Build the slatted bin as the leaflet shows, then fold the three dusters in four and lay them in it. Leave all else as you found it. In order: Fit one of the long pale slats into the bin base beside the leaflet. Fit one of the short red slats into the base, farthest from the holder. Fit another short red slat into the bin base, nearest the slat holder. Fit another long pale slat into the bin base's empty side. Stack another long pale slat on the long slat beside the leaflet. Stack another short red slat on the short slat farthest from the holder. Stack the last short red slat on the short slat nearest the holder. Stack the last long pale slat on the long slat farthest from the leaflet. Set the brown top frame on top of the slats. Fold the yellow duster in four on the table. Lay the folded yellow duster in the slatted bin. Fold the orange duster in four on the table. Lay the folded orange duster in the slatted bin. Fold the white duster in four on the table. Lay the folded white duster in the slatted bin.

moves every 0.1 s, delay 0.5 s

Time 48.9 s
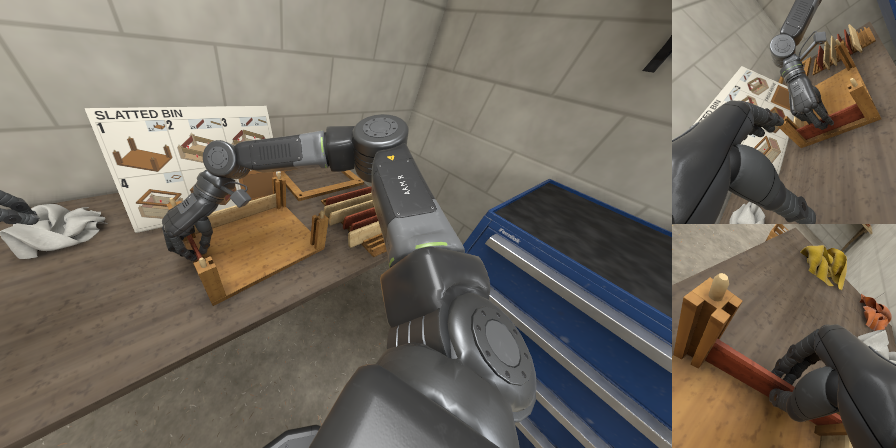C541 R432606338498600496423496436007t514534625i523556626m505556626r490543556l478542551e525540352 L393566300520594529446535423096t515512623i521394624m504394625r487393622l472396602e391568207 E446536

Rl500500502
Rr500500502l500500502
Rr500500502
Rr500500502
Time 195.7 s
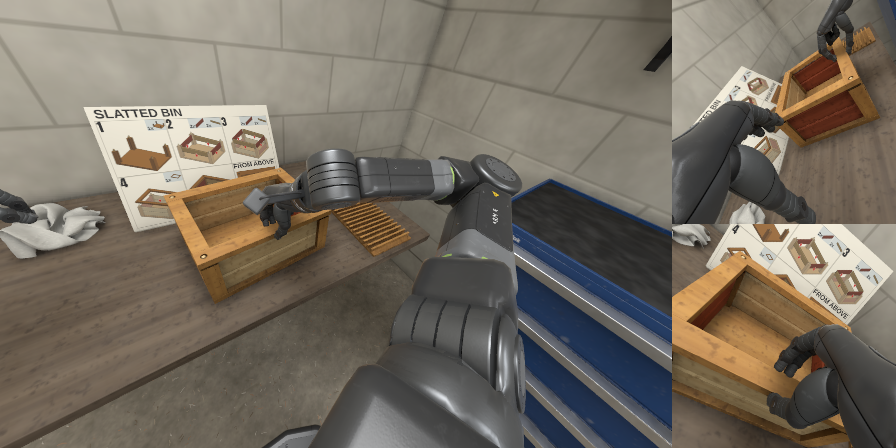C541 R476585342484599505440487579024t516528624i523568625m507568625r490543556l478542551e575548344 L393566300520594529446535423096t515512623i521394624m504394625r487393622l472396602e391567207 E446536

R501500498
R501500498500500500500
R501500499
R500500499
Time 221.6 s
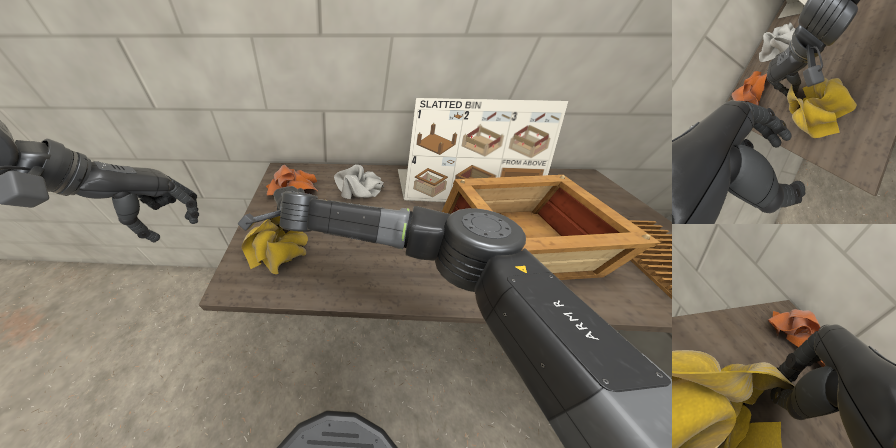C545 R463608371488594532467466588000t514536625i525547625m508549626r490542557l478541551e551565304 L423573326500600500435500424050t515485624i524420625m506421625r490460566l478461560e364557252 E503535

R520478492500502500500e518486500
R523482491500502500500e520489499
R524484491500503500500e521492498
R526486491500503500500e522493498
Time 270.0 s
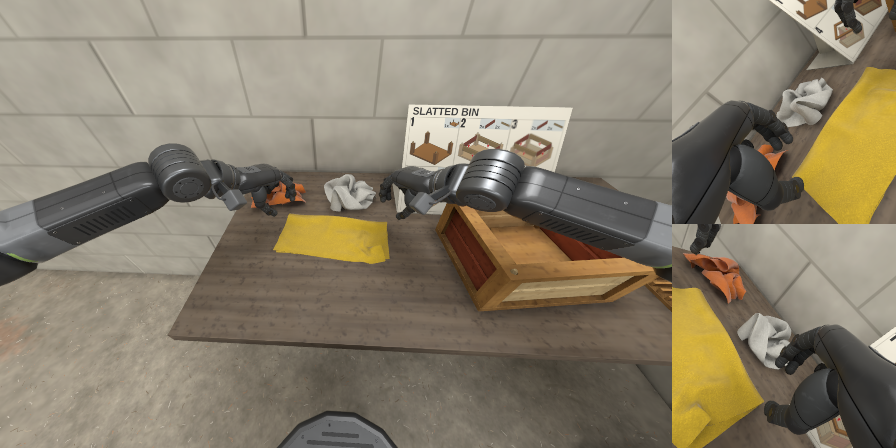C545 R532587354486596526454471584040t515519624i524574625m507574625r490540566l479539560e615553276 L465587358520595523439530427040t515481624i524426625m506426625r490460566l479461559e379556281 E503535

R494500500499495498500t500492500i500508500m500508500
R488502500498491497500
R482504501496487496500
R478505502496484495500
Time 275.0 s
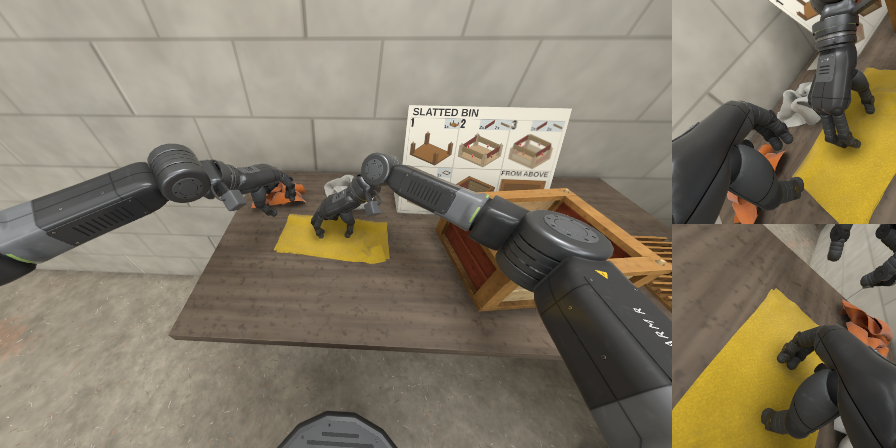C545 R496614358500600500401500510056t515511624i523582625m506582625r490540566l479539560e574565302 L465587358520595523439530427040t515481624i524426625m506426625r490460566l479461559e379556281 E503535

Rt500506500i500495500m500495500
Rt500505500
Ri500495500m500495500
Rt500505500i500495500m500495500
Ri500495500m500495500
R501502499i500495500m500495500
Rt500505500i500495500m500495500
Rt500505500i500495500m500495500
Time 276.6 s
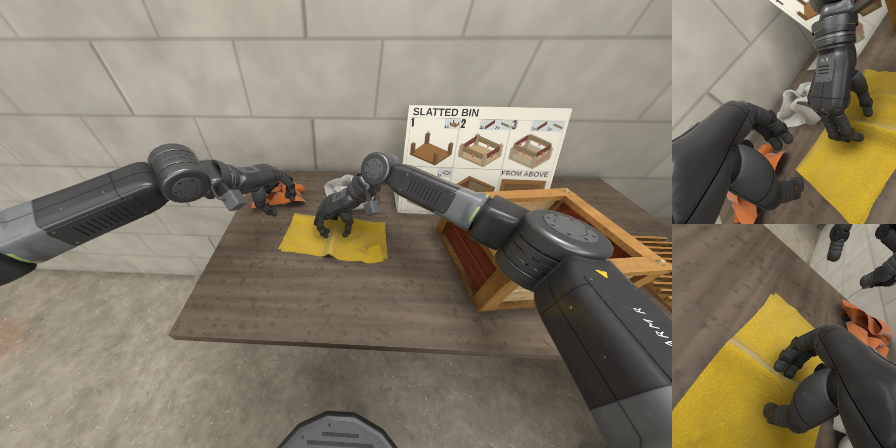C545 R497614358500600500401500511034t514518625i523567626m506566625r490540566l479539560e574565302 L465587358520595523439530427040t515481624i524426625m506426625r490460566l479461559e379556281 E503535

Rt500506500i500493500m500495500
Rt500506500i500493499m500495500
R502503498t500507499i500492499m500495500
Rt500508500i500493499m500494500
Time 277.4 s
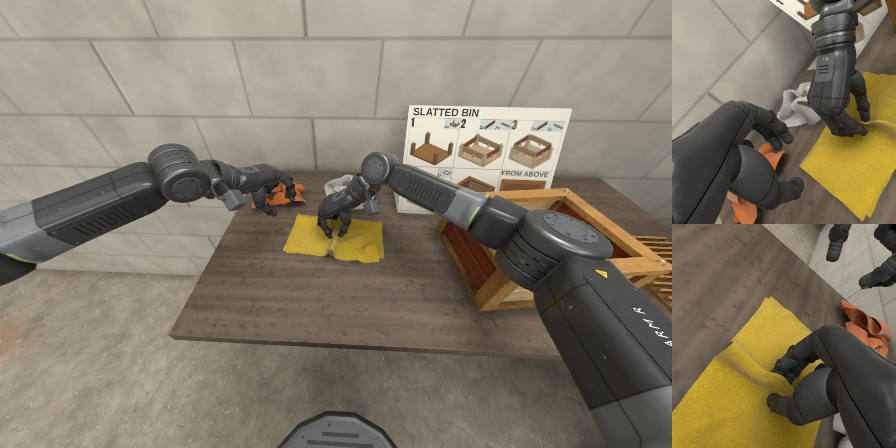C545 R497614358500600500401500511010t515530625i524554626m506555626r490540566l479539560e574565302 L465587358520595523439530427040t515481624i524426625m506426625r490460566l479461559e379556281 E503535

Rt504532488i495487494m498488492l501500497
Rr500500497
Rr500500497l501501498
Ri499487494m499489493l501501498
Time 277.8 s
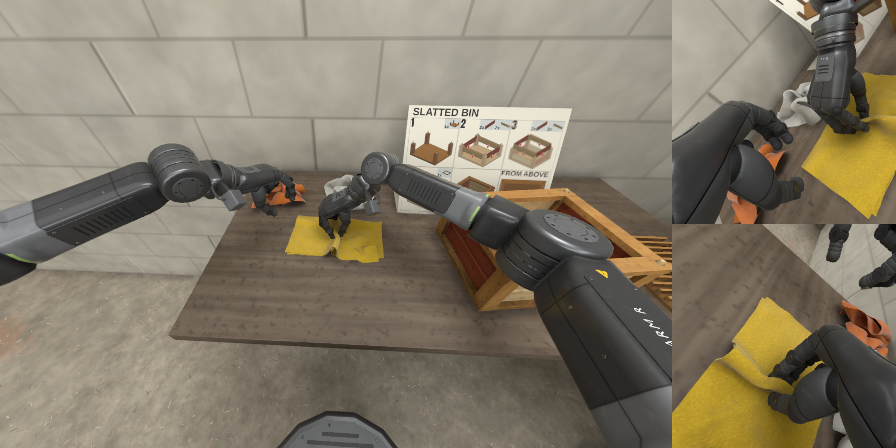C545 R496614358500600500401500511005t514530625i524549625m507550626r490540566l479539560e574565302 L465587358520595523439530427040t515481624i524426625m506426625r490460566l479461559e379556281 E503535

Rr500500497l500500498
Rr500500497l500500498
Rt505527489l500500498
Rr500501498l500501498
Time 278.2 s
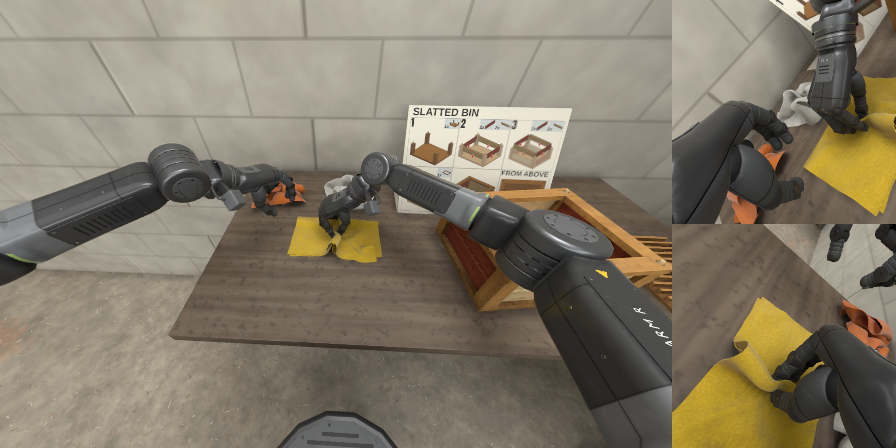C545 R497614358500600500401500511000t513534624i520549625m506549625r490540563l479539557e574565302 L465587358520595523439530427040t515481624i524426625m506426625r490460566l479461559e379556281 E503535

Rr500501498l500501498
hold
Rr499501499l500501499
R501498499l500501499
R501496499r500501499
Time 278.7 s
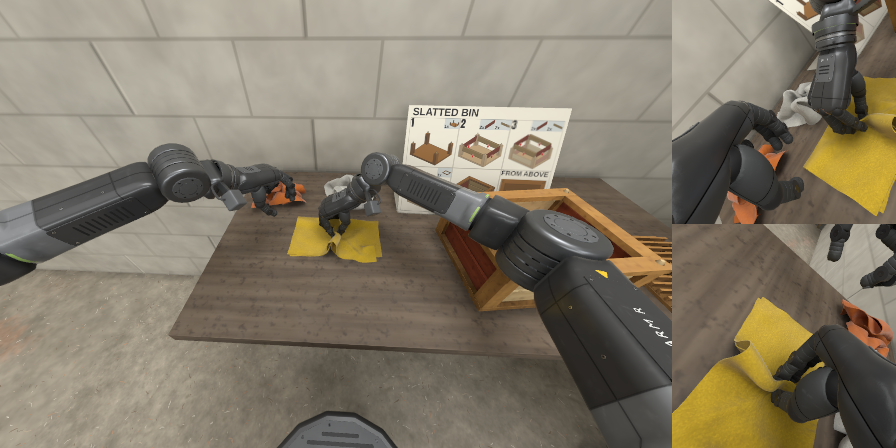C545 R497614358500600500401500511000t512534624i520549625m505550625r490541557l478541552e574565302 L465587358520595523439530427040t515481624i524426625m506426625r490460566l479461559e379556281 E503535

R501493499r500502499
R501487499
R501483499
R501481498
R501482498
R501481499
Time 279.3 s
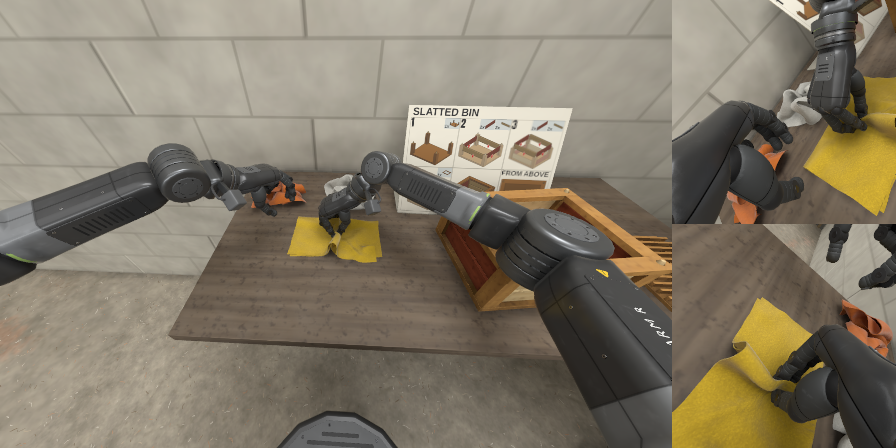C545 R497613358500600500401500510000t512534624i520549625m505550625r490542556l478542551e574564302 L465587358520595523439530427040t515481624i524426625m506426625r490460566l479461559e379556281 E503535

R501482499
R500482499
R501482499
R501481499
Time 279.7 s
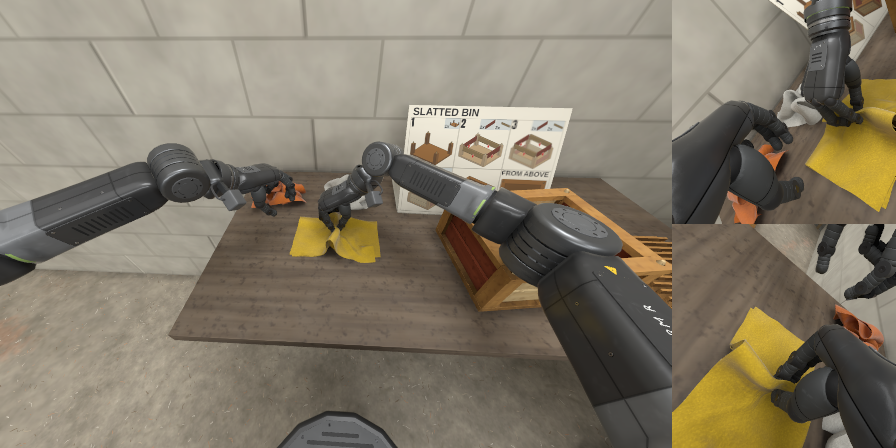C545 R497606357500600500401500510000t512534624i520549625m505550625r490543556l478542551e574561302 L465587357520595523439530427040t515481624i524426625m506426625r490460566l479461559e379556281 E503535

R501483499
R501487499e499491500
R501491499
hold
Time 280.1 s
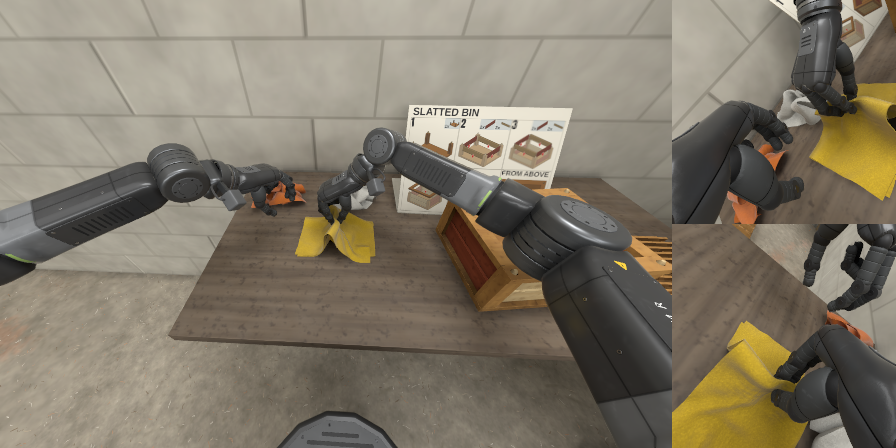C545 R497599357500600500401500510000t512534624i520549625m505550625r490543556l478542551e574558302 L465587357520595523439530427040t515481624i524426625m506426625r490460566l479461559e379556281 E503535

hold
hold
hold
R500495499
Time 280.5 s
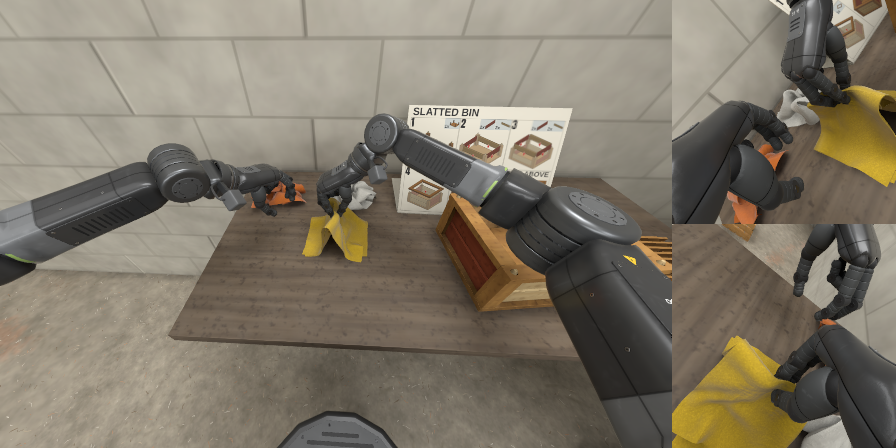C545 R497594357500600500401500510000t512534624i520549625m505550625r490543556l478542551e574555302 L465587357520595523439530427040t515481624i524426625m506426625r490460566l479461559e379556281 E503535

R500491499
R500485499501499500500
R501482499
R501479498
R501479498
R501479498
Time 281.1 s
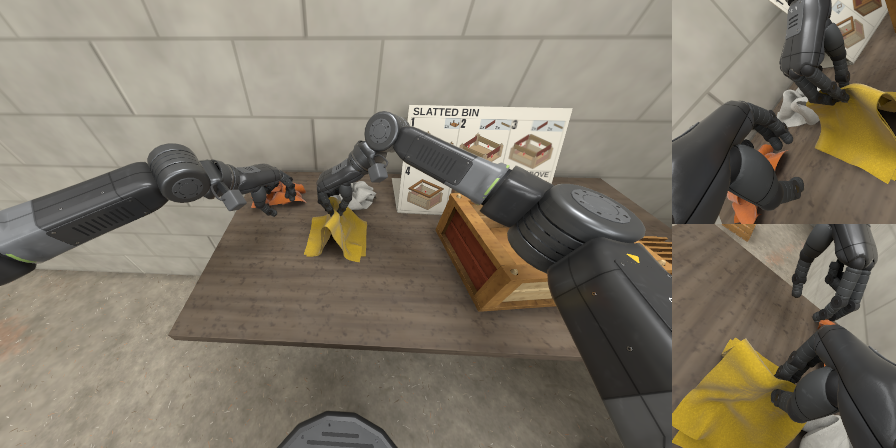C545 R497593357500600500401500510000t512534624i520549625m505550625r490543556l478542551e574554302 L465587357520595523439530427040t515481624i524426625m506426625r490460566l479461559e379556281 E503535

R502480498
R503479498500500501500
R504480497
R505480497e501488499
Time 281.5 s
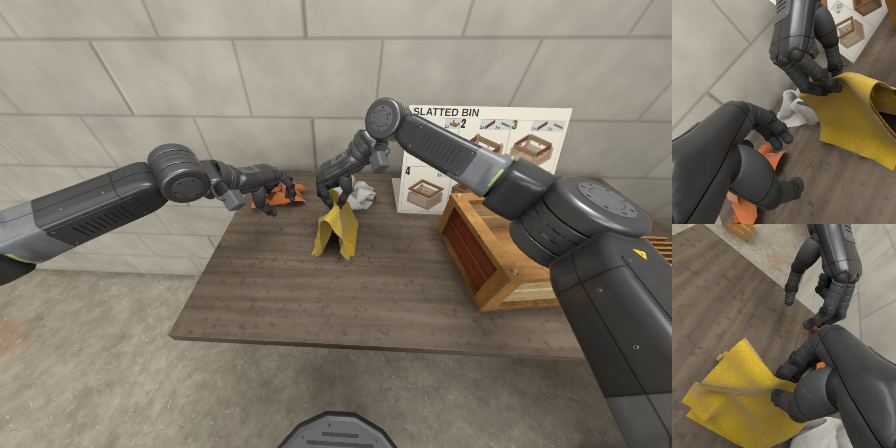C545 R497587357500600501400500510000t512534624i520549625m505550625r490543556l478542551e573550302 L465587357520595523439530427040t515481624i524426625m506426625r490460566l479461559e379556281 E503535

R506481496
R507481495
R508481494
R509481494
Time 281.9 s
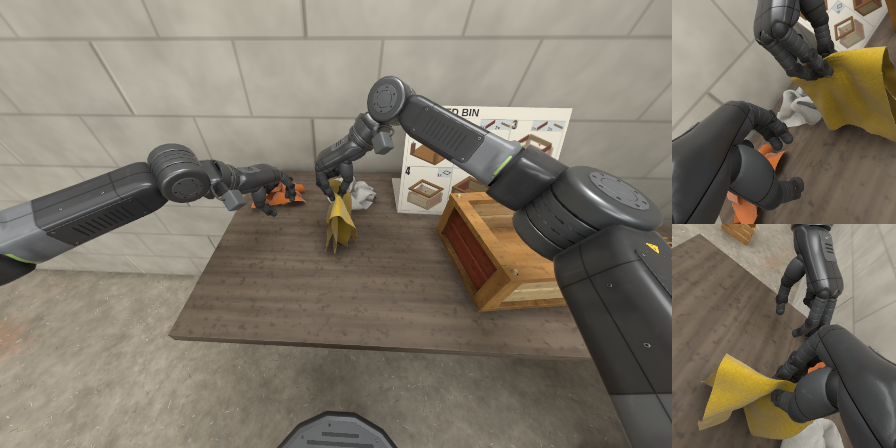C545 R497579357500600501400500509000t512534624i520549625m505549625r490543556l478542551e573547302 L465587357520595523439530427040t515481624i524426625m506426625r490460566l479461559e379556281 E503535

R509482494
R508485494
R505489495
R503494497
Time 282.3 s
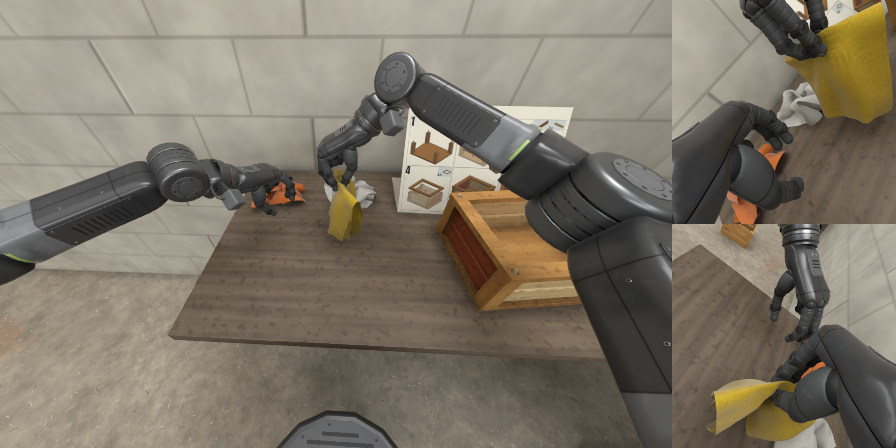C545 R499571355500600501400499509000t512534624i520549625m505549625r490543556l478542551e575542301 L465587357520595523439530427040t515481624i524426625m506426625r490460566l479461559e379556281 E503535

hold
hold
hold
hold
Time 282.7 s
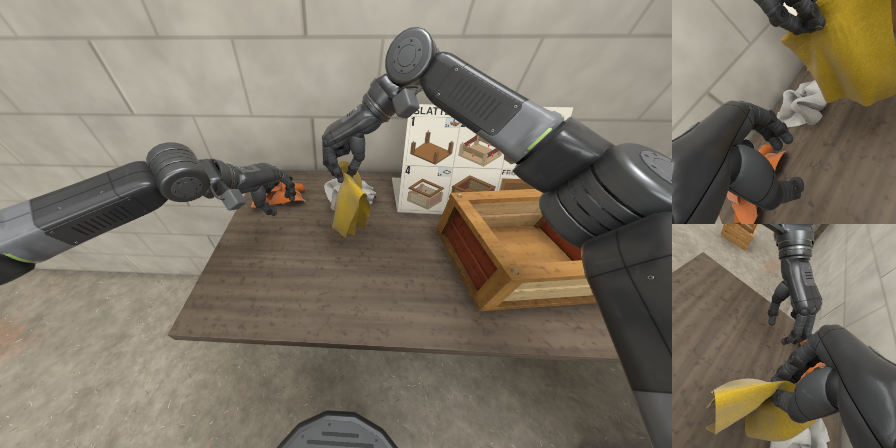C545 R502565354499600501400499510000t512534624i520549625m505549625r490543556l478542551e577540300 L465587357520595523439530427040t515481624i524426625m506426625r490460566l479461559e379556281 E503535

hold
hold
R507499495
R514499492500499500500
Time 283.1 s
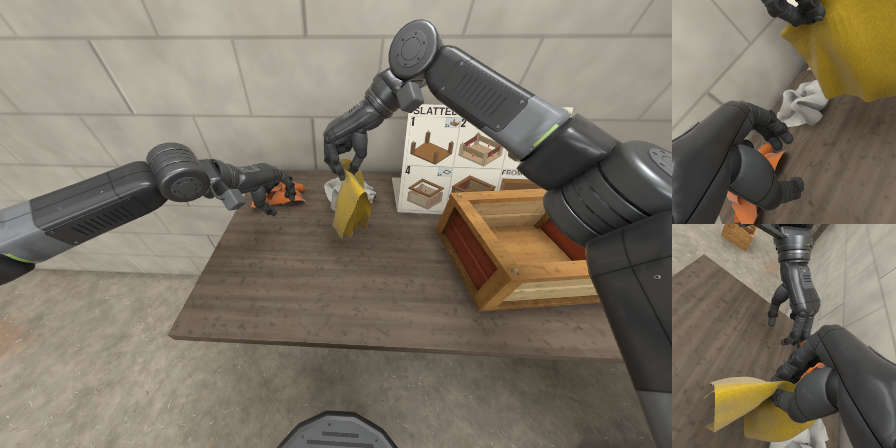C545 R502564353500600501400499510000t512534624i520549625m505549625r490543556l478542551e577540300 L465587357520595523439530427040t515481624i524426625m506426625r490460566l479461559e379556281 E503535

R524500488500498500500
R529500484500497500500e527503490
R533500482500496500500e530503488
R533499482500496500500e528502487
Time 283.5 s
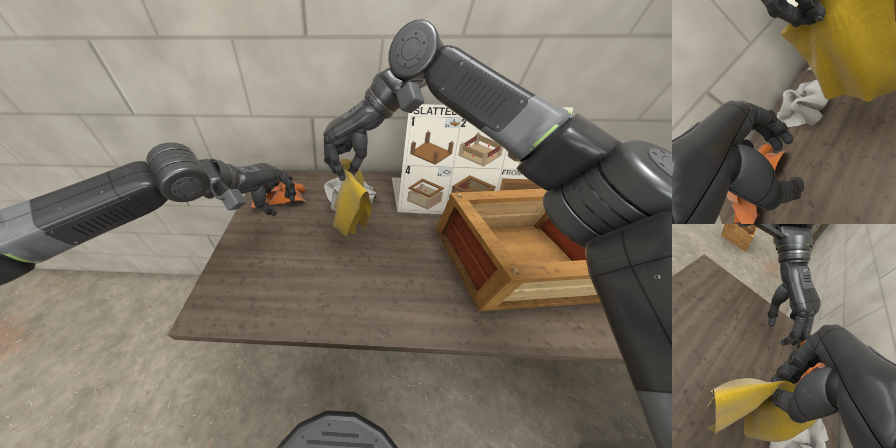C545 R502564353500600501400500509000t512534624i520549625m505549625r490543556l478542551e577540300 L465587357520595523439530427040t515481624i524426625m506426625r490460566l479461559e379556281 E503535

R533500483499496500500
R532499483499497500500
R532500483499497500500
R532500482500497500500
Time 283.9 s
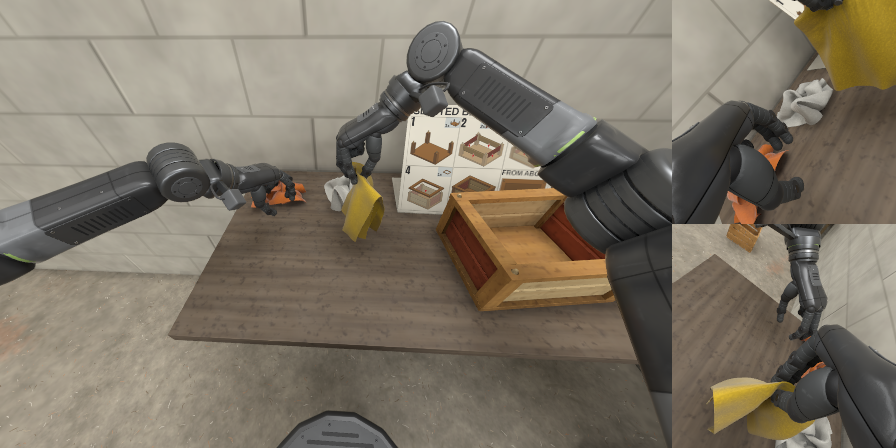C545 R511565349500600501400500507000t512534624i520549625m505549625r490543556l478542551e588541296 L465587357520595523439530427040t515481624i524426625m506426625r490460566l479461559e379556281 E503535

R532500482500496500500
R532500482500496499500
R533500484
R533500486499497500500e520502483
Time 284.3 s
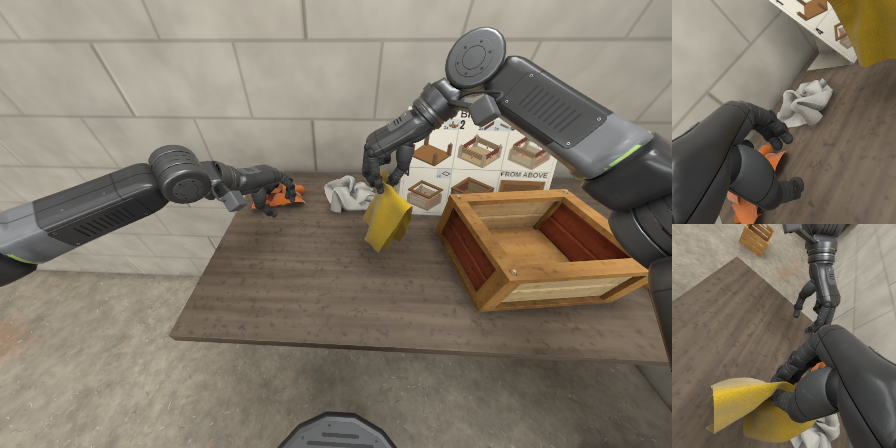C545 R524566343500600500400500502000t512534624i520549625m505549625r490543556l478542551e598544291 L465588358520595523439530427040t515481624i524426625m506426625r490460566l479461559e379557281 E503535

R531501490
R528501493
R525502497500499499500
R525502499
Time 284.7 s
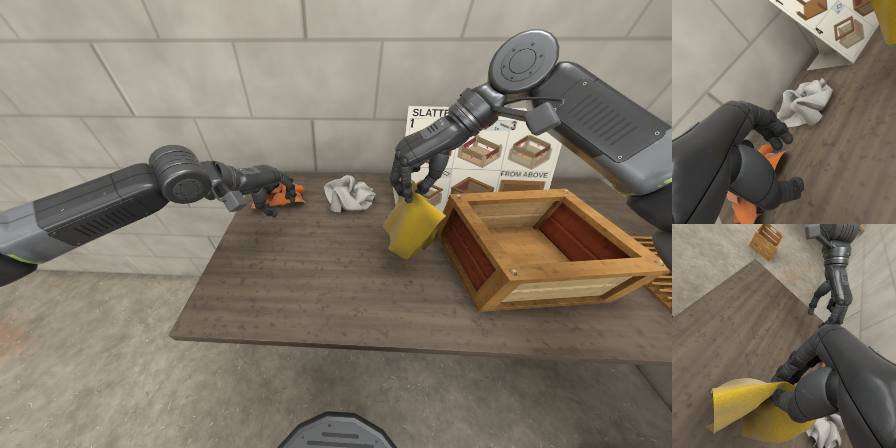C545 R536566336500600501400500497000t513534624i520549625m505549625r490543556l478542551e607547284 L465587358520595523439530427040t515481624i524426625m506426625r490460566l479461559e379556281 E503535

R524502500
R525502500
R525503500
R525502501
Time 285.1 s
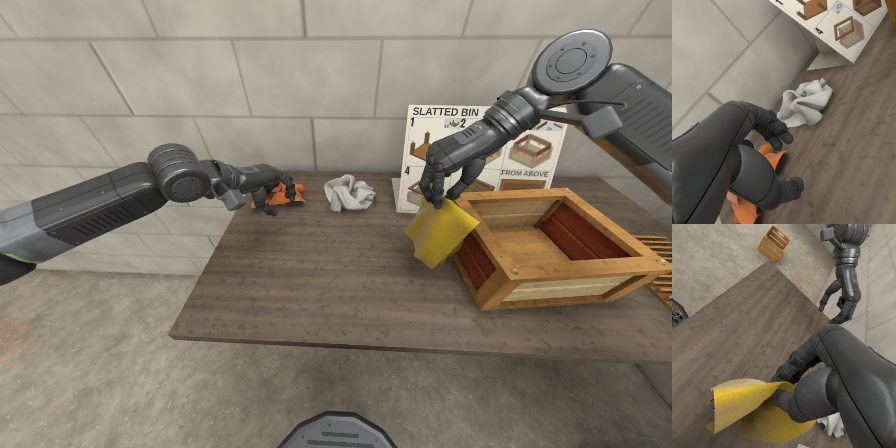C545 R548566332500600500400500495000t513534624i520549625m505549625r490543556l478542551e613547278 L465587358520595523439530427040t515481624i524426625m506426625r490460566l479461559e379556281 E503535

R524502501e506499492
R523502501
R524503500
R522504500
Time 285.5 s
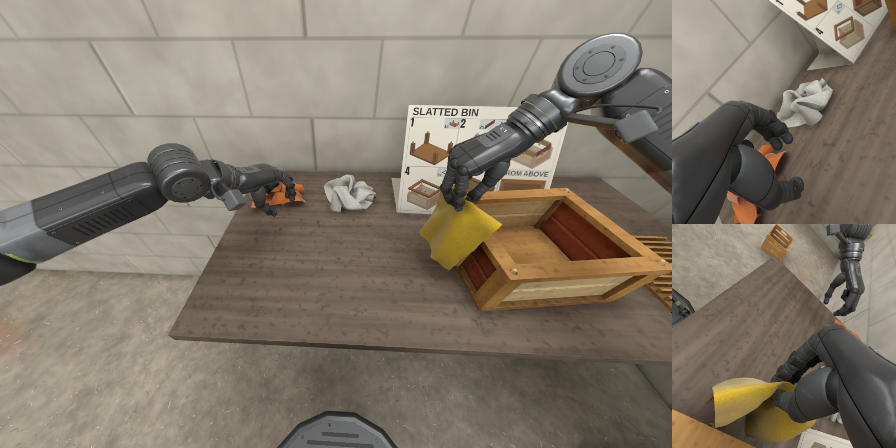C545 R558568333500600500400500494000t513534624i520549625m505549625r490543556l478542551e616549275 L465587358520595523439530427040t515481624i524426625m506426625r490460566l479461559e379556281 E503535

R520504501
R518503500
R517503500
R517503500
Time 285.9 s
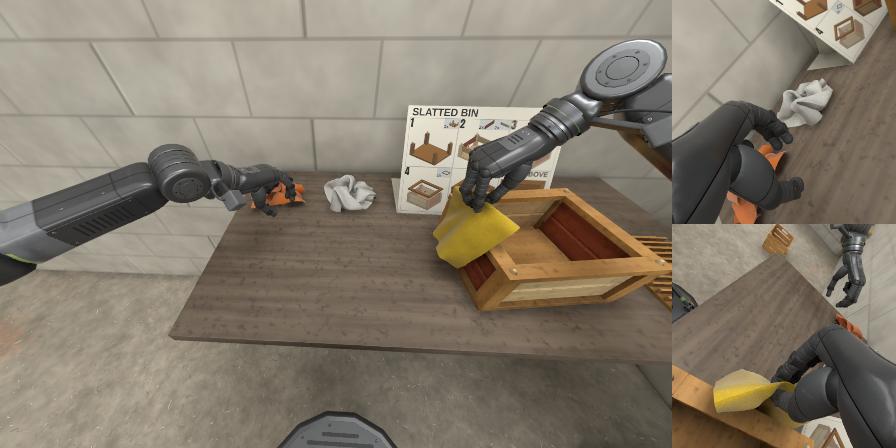C545 R567569333500600500400500494000t513534624i520549625m505549625r490543556l478542551e619549272 L465587358520595523439530427040t515481624i524426625m506426625r490460566l479461559e379556281 E503535

R517504500
R517504500
R517504500
R516504500
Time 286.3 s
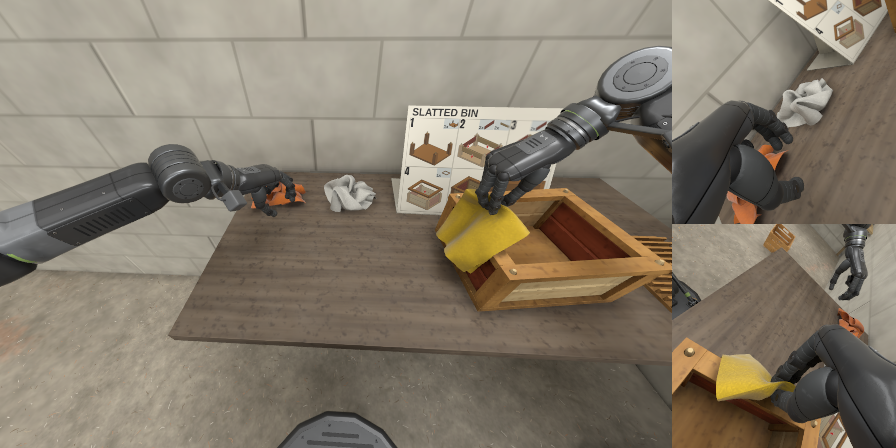C545 R575571334500600500400500494000t513534624i520549625m505549625r490543556l478542551e620550270 L465587358520595523439530427040t515481624i524426625m506426625r490460566l479461559e378556281 E503535

R513503500
R509502500
R505500500
hold
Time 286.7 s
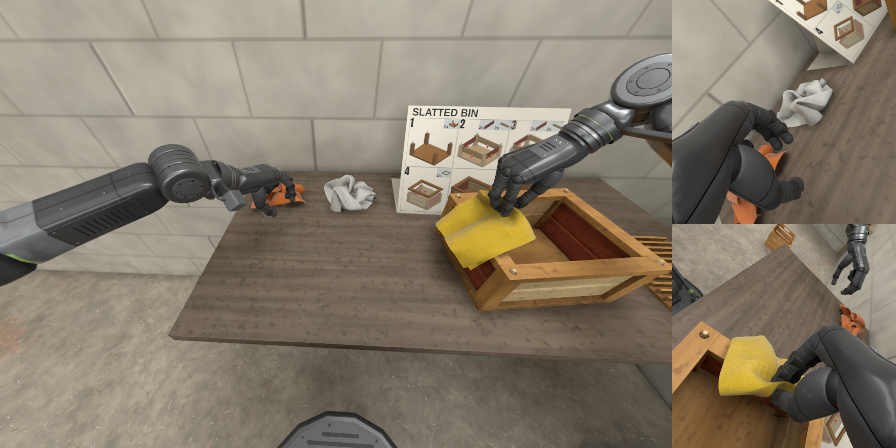C545 R582573334500600500400500494000t513534624i520549625m505549625r490543556l478542551e621551269 L465587358520595523439530427040t515481624i524426625m506426625r490460566l479461559e378556281 E503535

R500499499
hold
hold
hold
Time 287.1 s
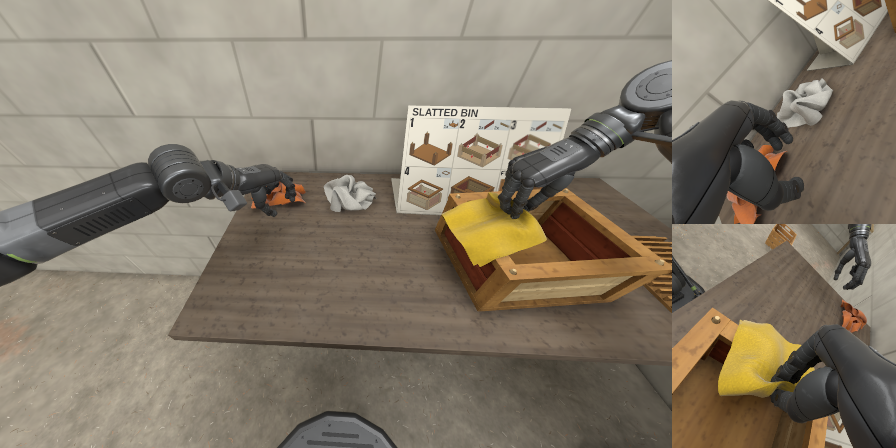C545 R587575335500600500400500494000t513534624i520549625m505549625r490543556l478542551e621552269 L465587358520595523439530427040t515481624i524426625m506426625r490460566l479461559e378556281 E503535

hold
R498498499
hold
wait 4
R501501499
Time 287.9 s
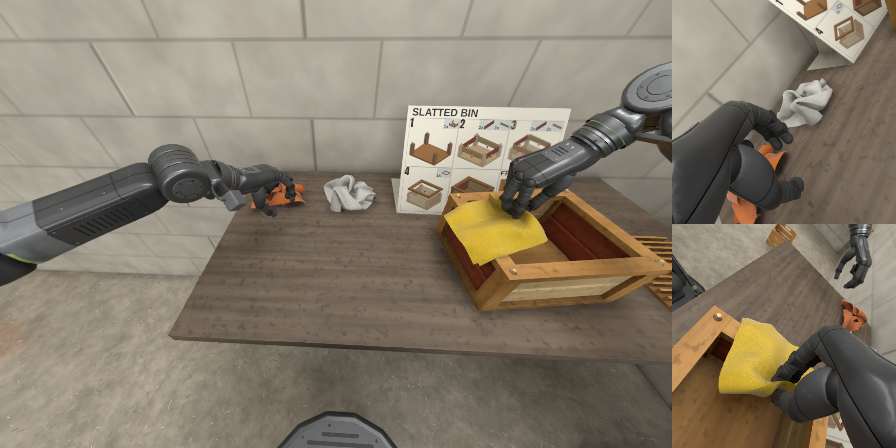C545 R587575335500600500400500494000t513534624i520549625m505549625r490543556l478542551e621552269 L465587358520595523439530427040t515481624i524426625m506426625r490460566l479461559e378556281 E503535

R502503499
R503504499
R503504499
R503504499500500499500
R503505499
R503504499
R503504499e501498499
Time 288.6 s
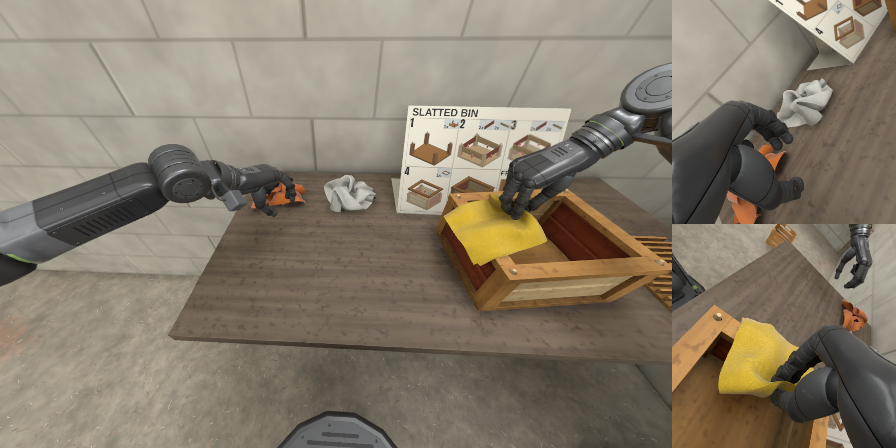C545 R588576335500600500400500494000t513534624i520549625m505549625r490543556l478542551e621552268 L465587358520595523439530427040t515481624i524426625m506426625r490460566l479461559e378556281 E503535

R503504499501500499500
R503504499
R503504499
R503504500
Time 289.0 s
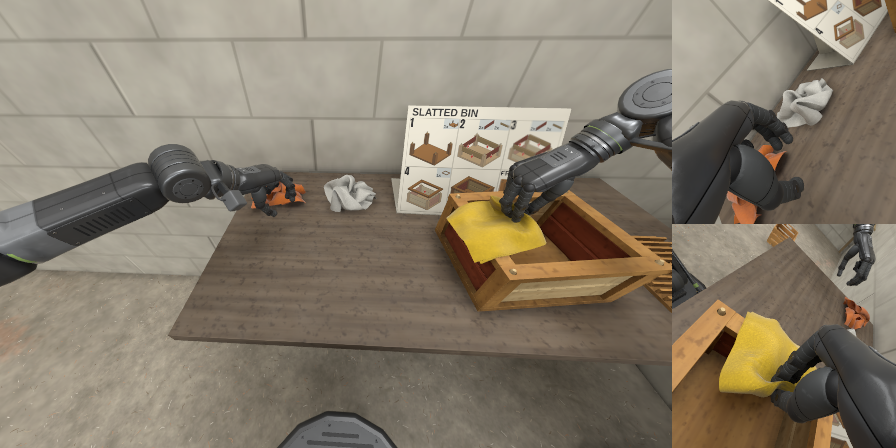C545 R589578335501600500400501494000t513534624i520549625m505549625r490543556l478542551e622553268 L465587358520595523439530427040t515481624i524426625m506426625r490460566l479461559e378556281 E503535

R503504500500500499500
R503504500
R502504499
R503504499
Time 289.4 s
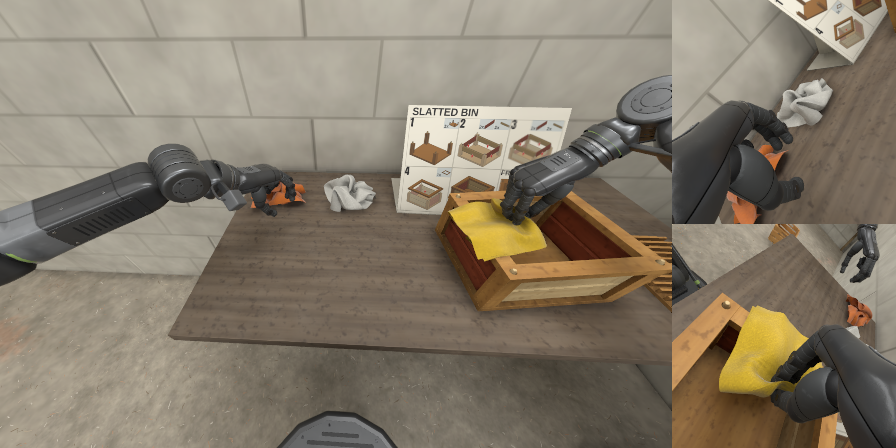C545 R590580335502600500400502494000t513534624i520549625m505549625r490543556l478542551e622552267 L465587358520595523439530427040t515481624i524426625m506426625r490460566l479461559e378556281 E503535

R503504499500500499500
R503504499
R503504499
R503504499
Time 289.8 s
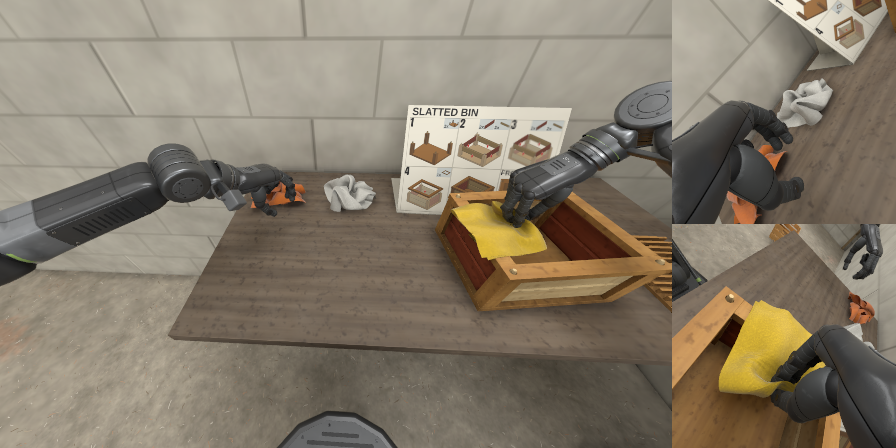C545 R592582335503600500400503494000t513534624i520549625m505549625r490543556l478542551e622553267 L465587358520595523439530427040t515481624i524426625m506426625r490460566l479461559e378556281 E503535

R503504499500500499500
R502504499
R503504500
R503504500
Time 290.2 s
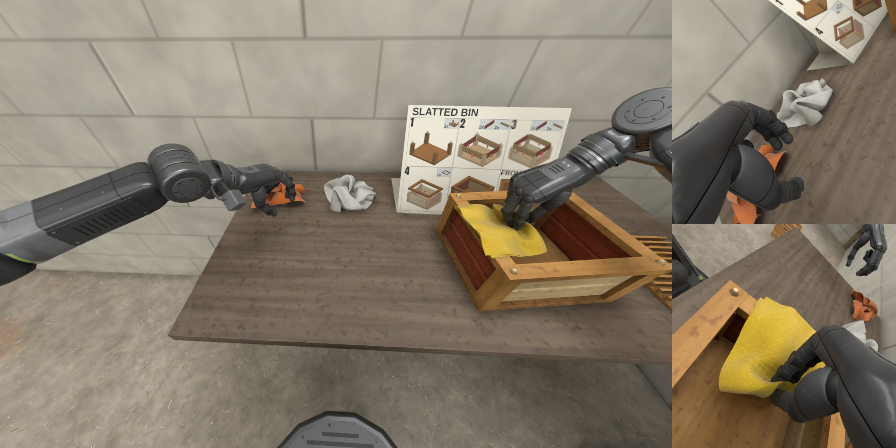C545 R593584335504600500400504494000t513534624i520549625m505549625r490543556l478542551e623554266 L465587358520595523439530427040t515481624i524426625m506426625r490460566l479461559e378556281 E503535

R503504499501500499500
R503504499
R503504499
R503504500500500499500
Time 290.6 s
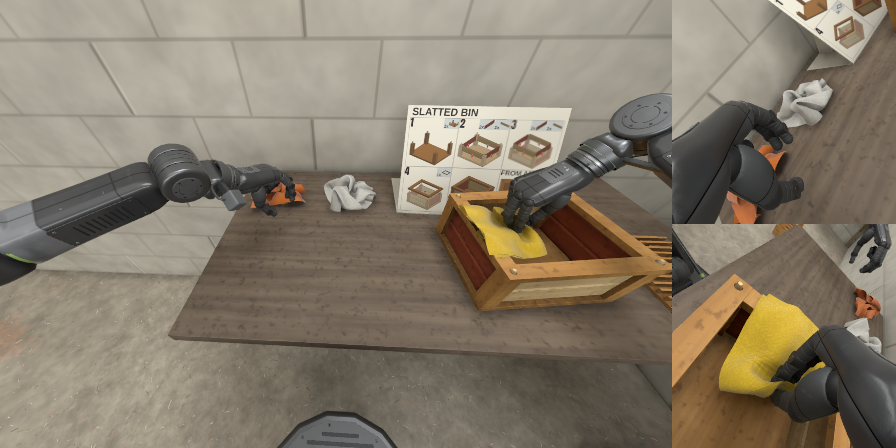C545 R594586335504600500400504494000t513534624i520549625m505549625r490543556l478542551e623554266 L465587358520595523439530427040t515481624i524426625m506426625r490460566l479461559e378556281 E503535

R502504499
R502504499
R503504499500500499500
R503504499
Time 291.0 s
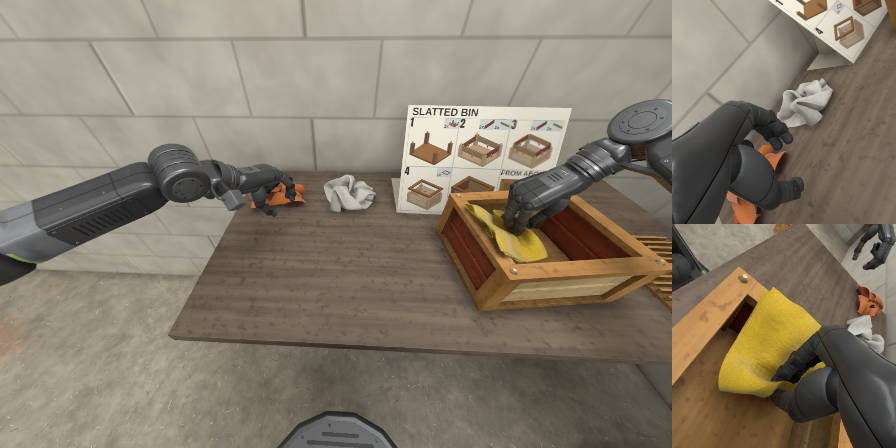C545 R596588335505600501400505494000t513534624i520549625m505549625r490543556l478542551e623555266 L465587358520595523439530427040t515481624i524426625m506426625r490460566l479461559e378556281 E503535

R503504499
R503504499500500499500
R503504500
R502504500
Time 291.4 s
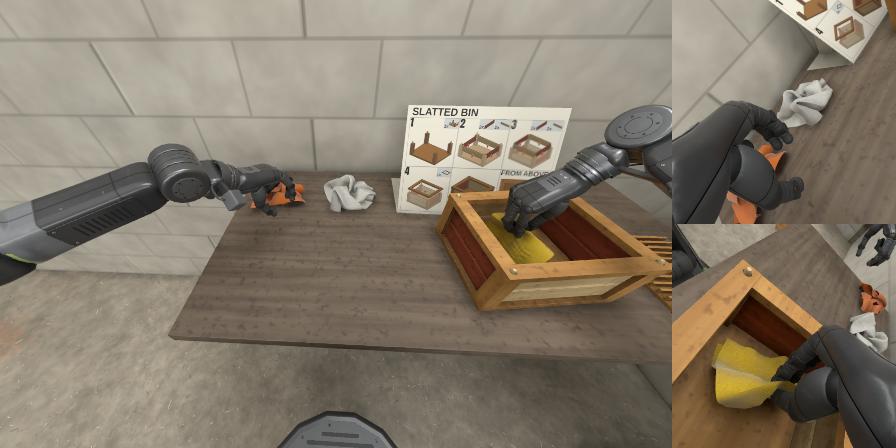C545 R597590335506600501400506494000t513534624i520549625m505549625r490543556l478542551e623556266 L465587358520595523439530427040t515481624i524426625m506426625r490460566l479461559e378556281 E503535

R502504499500500499500
R502504499
R503504499
R503504499501500499500
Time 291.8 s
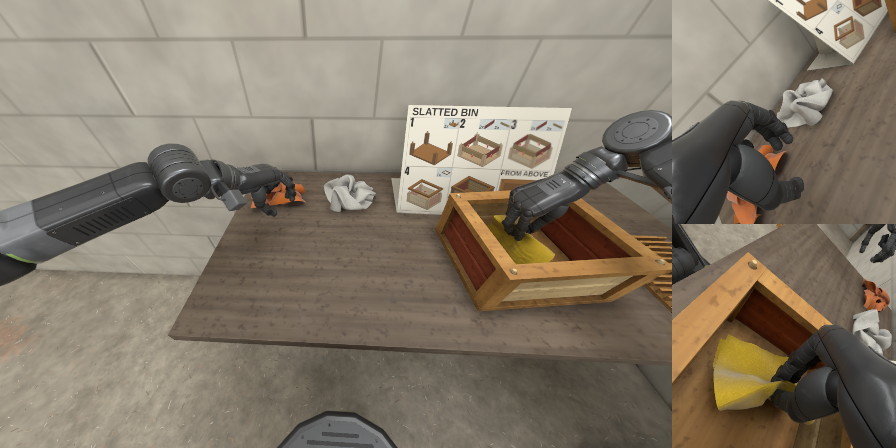C545 R599593335507600500400507494000t513534624i520549625m505549625r490543556l478542551e623556265 L465587358520595523439530427040t515481624i524426625m506426625r490460566l479461559e378556281 E503535

R503504499
R502504499
R502504500500500499500
R503504500
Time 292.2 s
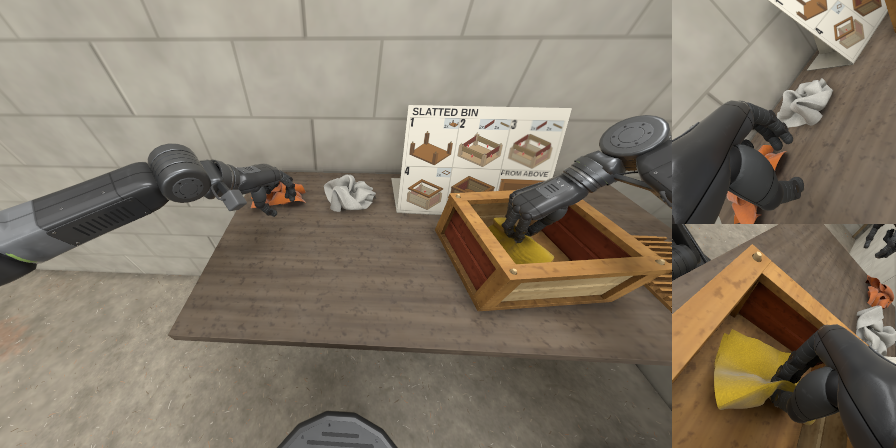C545 R600595335508600500401508494000t513534624i520549625m505549625r490543556l478542551e623557265 L465587358520595523439530427040t515481624i524426625m506426625r490460566l479461559e378556281 E503535

R503504500
R503503499
R503503499500500499500
R504503499
